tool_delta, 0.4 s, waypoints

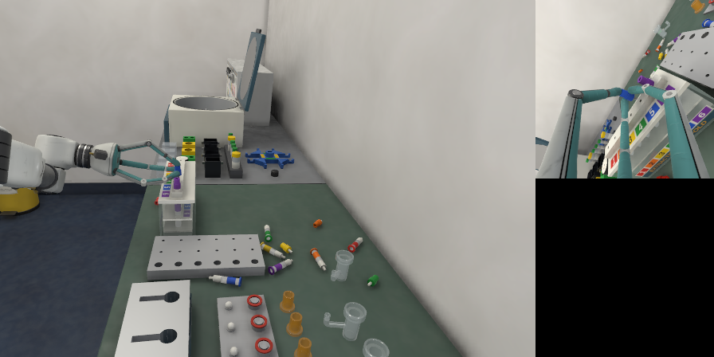R -215 366 851, 97 15 18, -15 99 -1, 14, tips 0 -12 197, 13 6 199, -12 7 199. Base. Camera 541, 3 40 91, 100 -8 0

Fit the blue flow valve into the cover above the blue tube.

R500503501499500500486t500509497i482492493m518492493 B500500500
